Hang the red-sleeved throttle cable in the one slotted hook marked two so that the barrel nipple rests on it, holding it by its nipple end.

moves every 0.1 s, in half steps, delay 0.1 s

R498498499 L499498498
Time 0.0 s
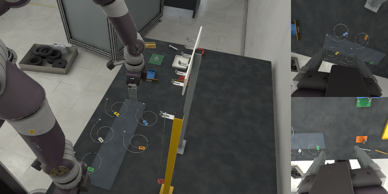C548 R452678314500600500485500401094e439553310 L490679418500600500484500401094e458560407

L499488487499500496500
L501472471498502491496
L505452450497504487500
L508436430495504480497
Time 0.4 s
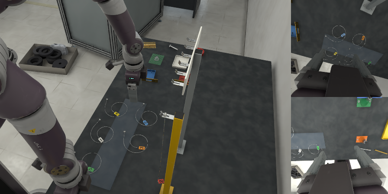C548 R452678315500600500485500401094e439553310 L490676414504600499483500401090e457557406

L509426420494504476500
R497498497 L510424416492504475500
L510424416492504477500
L512422416492506477495
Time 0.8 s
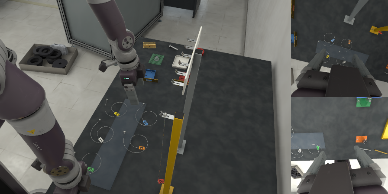C548 R452678314500600500485500401094e439553310 L493661398521598495480499402087e450544396

L512422416492506475500
L512422416492504475497
L510420416492504475500
L510420416492506475500
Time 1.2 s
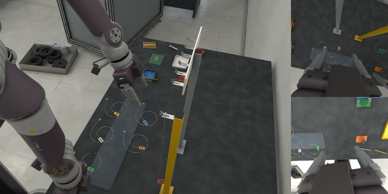C548 R452678314500600500485500401094e439553310 L496644380538592490477499403079e435535386

L512422416492506477500
L512422416492506477495
L512420414492506475500
L510420416494506476497
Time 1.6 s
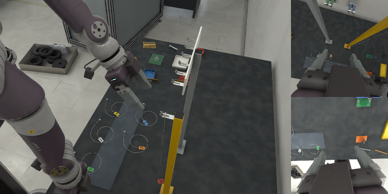C548 R452678314500600500485500401094e439553310 L498628363553583484473499404074e421530380

L510418416494506476500
L510418416492506475500
L507428427493504480500
L505444443494504484500
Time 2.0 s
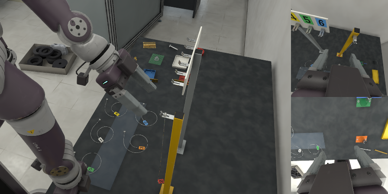C548 R452678314500600500485500401094e439553310 L501611346567572479470500405071e413526376

L503466466497502489500
L500484485497502495500
hold
L498496499
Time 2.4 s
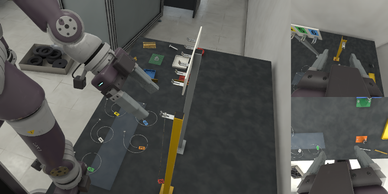C548 R452678314500600500485500401094e439553310 L502606339571567477469500405071e410525375

L498498499500500500474
L506500493
L515500481500500500460
L523500475500500500474
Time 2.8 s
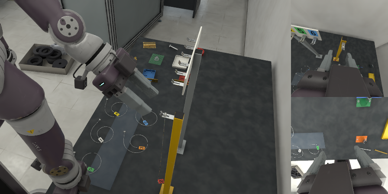C548 R452678314500600500485500401094e439553310 L503606339570567477469500405032e411525375

L525502476
L526500480
L524498486
L519496491
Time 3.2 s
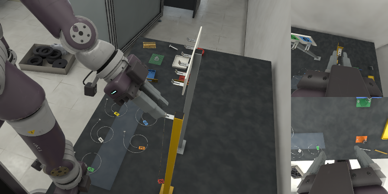C548 R452678314500600500485500401094e439553310 L509606334570567477469500405019e418525371

L514496493
L507496496
L502498499
hold
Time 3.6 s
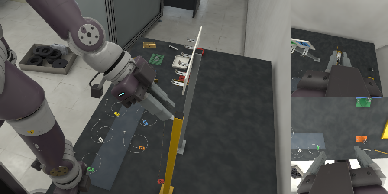C548 R452678314500600500485500401094e439553310 L512606333570567477469500405019e421525369

hold
hold
L498498499501500498487
hold
L496498499
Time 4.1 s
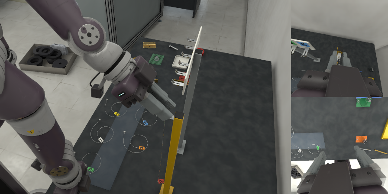C548 R452678314500600500485500401094e439553310 L512606333571567477469500405010e421525369

hold
hold
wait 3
L496498501
hold
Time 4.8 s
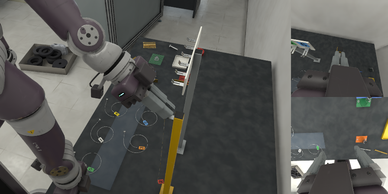C548 R452678314500600500485500401094e439553310 L512606333571567477469500405007e421525369

hold
L496496499
L496492499
L496486499
L493482502
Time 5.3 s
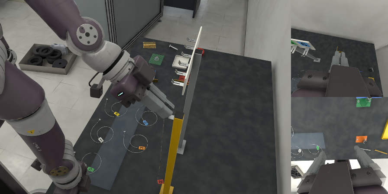C548 R452678314500600500485500401094e439553310 L512606333571567477469500405007e421524369

L487480503
L480478505
L475480510
L476484519
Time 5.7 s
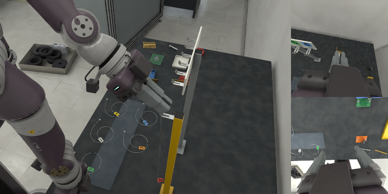C548 R452678314500600500485500401094e439553310 L510602333571567477469500405007e418521370

L482490528
L496494540
L507498550
L515500560
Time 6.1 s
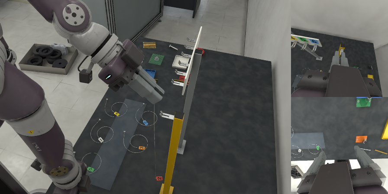C548 R452678314500600500485500401094e439553310 L507599339571567477469500405007e414520374

L520498572
L523498585
L526498596
L530498599e516514525
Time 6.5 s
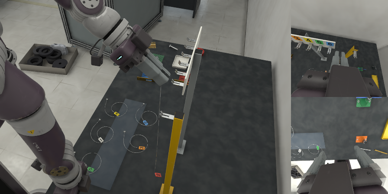C548 R452678314500600500485500401094e439553310 L511599354571567476468500405007e412524379

L532498598
L534498596
L537498595
L533498585
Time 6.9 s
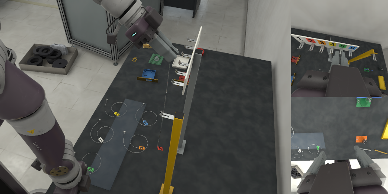C548 R452678314500600500485500401094e440553310 L519599376570567476468500405007e417528386

L527498576
L523496562
L520496549
L515496535
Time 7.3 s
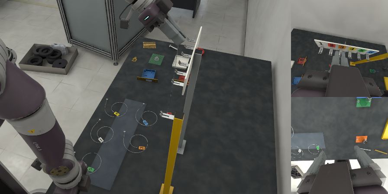C548 R452678314500600500485500401094e439553310 L525600393570567476468499405007e423531392

L508498525
L503498513
hold
hold
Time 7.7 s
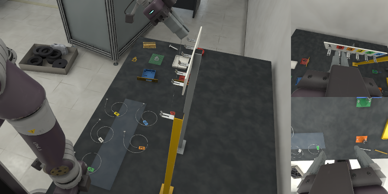C548 R452678314500600500485500401094e439553310 L528600399571567476468500405007e426532395

hold
hold
hold
L497496495
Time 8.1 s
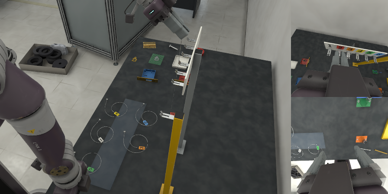C548 R452678314500600500485500401094e439553310 L528600399571567477469500405007e426532394

hold
hold
hold
hold
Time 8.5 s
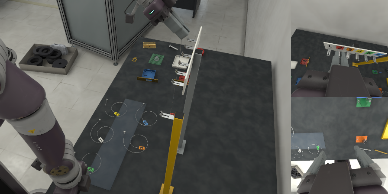C548 R452678314500600500485500401094e439553310 L528599398571567477469500405007e426532394

hold
hold
hold
hold
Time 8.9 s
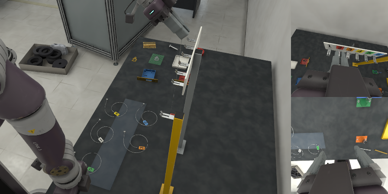C548 R452678314500600500485500401094e439553310 L528599398571567477469500405007e426532394

L499496498
L503498495
L508500492
L512500493
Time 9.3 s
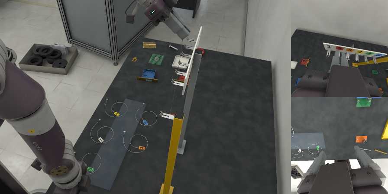C548 R452678314500600500485500401094e439553310 L529599398571567477469500405007e427532394

L512498495
L510498494
L508500494
hold
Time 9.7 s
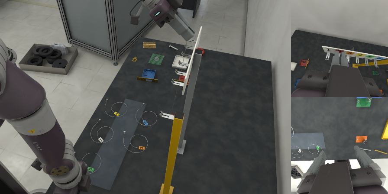C548 R452678314500600500485500401094e439553310 L532600397571567477469500405007e429533394

hold
hold
hold
hold
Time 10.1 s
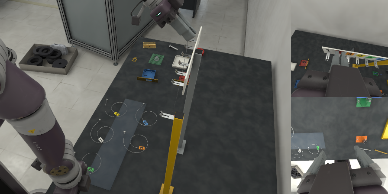C548 R452678314500600500485500401094e439553310 L533600397571567477469500405007e430533394

hold
hold
hold
hold
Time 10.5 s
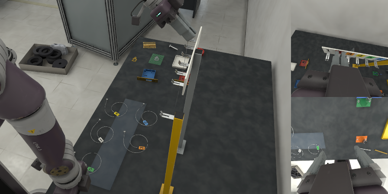C548 R452678314500600500485500401094e439553310 L533600397571567477469500405007e430533394

hold
hold
hold
hold
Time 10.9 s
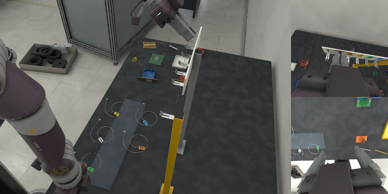C548 R452678314500600500485500401094e439553310 L533600397571567477469500405007e430533394

hold
hold
L499506498
L501514498
L501520498
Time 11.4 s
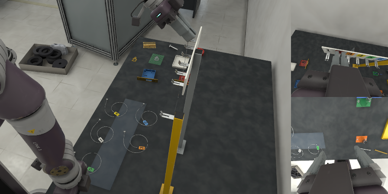C548 R452678314500600500485500401094e439553310 L533601397571567477469500405007e430534394

L499522498
L499516498
L499510498
L499504498
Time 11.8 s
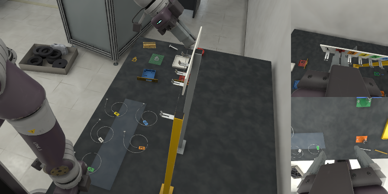C548 R452678314500600500485500401094e439553310 L533606397571567477469500405007e431536395

hold
hold
hold
L496498499500500500519
hold
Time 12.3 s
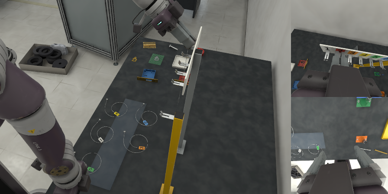C548 R452678314500600500485500401094e439553310 L534606397571567477469500405007e432537395

hold
L497496497
L495494497
L490490499
